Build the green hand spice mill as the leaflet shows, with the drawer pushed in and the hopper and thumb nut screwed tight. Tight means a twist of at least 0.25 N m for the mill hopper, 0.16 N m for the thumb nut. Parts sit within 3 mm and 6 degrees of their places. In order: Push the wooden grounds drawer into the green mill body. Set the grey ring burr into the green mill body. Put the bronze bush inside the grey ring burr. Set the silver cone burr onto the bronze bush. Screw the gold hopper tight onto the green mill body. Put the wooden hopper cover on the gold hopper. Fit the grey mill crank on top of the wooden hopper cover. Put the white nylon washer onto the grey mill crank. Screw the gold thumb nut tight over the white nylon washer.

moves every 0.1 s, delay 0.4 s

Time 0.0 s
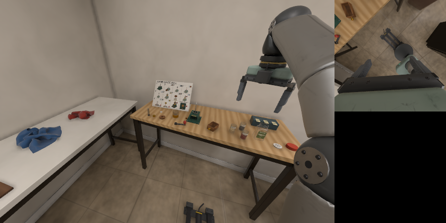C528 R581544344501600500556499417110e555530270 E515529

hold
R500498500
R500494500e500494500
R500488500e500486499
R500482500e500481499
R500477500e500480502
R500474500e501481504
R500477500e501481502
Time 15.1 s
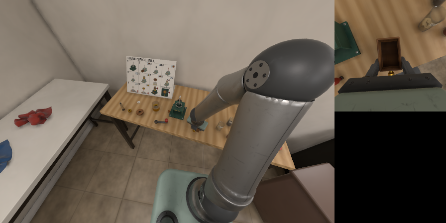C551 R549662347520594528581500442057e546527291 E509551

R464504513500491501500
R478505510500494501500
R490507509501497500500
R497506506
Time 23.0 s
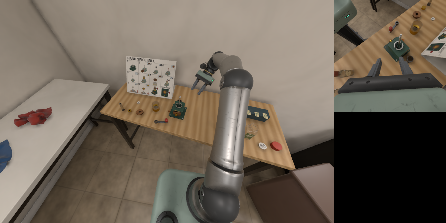C551 R548628398447579468448500585050e561561330 E509551

R470547511501511502500
R472542507501506501500
R476535504
R483525502
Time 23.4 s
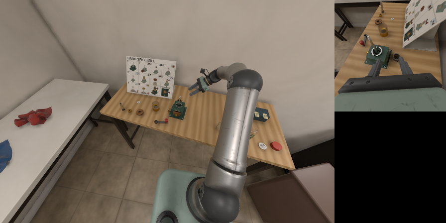C551 R540641408425566503504501600050e566561329 E509551

R489516501
R494509501
R497505501
R498503500
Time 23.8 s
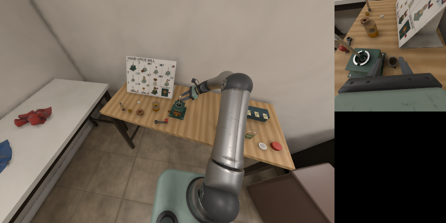C551 R528659412424564511515501599050e564567333 E509551

R498502499
hold
hold
R501496501500505497500
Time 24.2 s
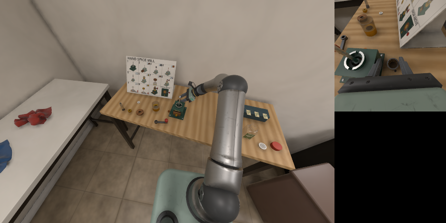C551 R525664413424564511515500599049e563570335 E509551

R504493503499510494500
R503495503499510493500
R502503503499508494500
R500505503
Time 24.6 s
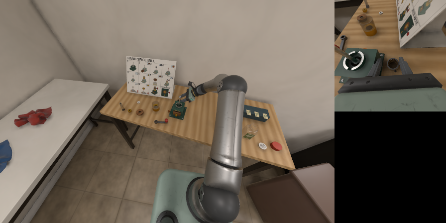C551 R525664413425565512516500599049e563570335 E509551

R499505501500501499500
R499504501
R499502500
hold
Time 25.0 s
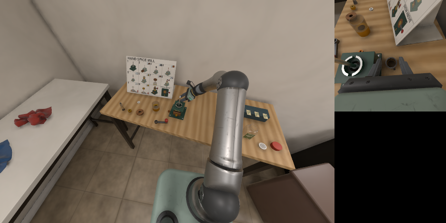C551 R526663414433571520528500596050e559564333 E509551

hold
hold
R499506501
R498512501499500500500
R497511501
